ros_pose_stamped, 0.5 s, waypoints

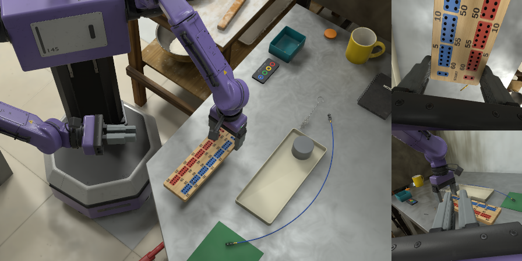R 493 111 203, 20 98 0, 98 -20 1, 12. L 478 376 66, 0 0 -100, -80 -60 1, 80. Camera 1282 78 1485, -51 13 -85, 24 97 1
right_pose: {position: {x: 0.4925, y: 0.1107, z: 0.2035}, orientation: {x: -0.546, y: -0.450, z: -0.548, w: 0.446}}
right_gripper: {position: 0.0124}
left_pose: {position: {x: 0.4776, y: 0.3758, z: 0.0661}, orientation: {x: 0.894, y: -0.449, z: 0.000, w: 0.003}}
left_gripper: {position: 0.0797}

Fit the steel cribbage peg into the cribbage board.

right_pose: {position: {x: 0.4928, y: 0.1102, z: 0.2030}, orientation: {x: -0.547, y: -0.447, z: -0.548, w: 0.449}}
left_pose: {position: {x: 0.4737, y: 0.3768, z: 0.0181}, orientation: {x: 0.900, y: -0.436, z: -0.001, w: 0.003}}
left_gripper: {position: 0.0695}
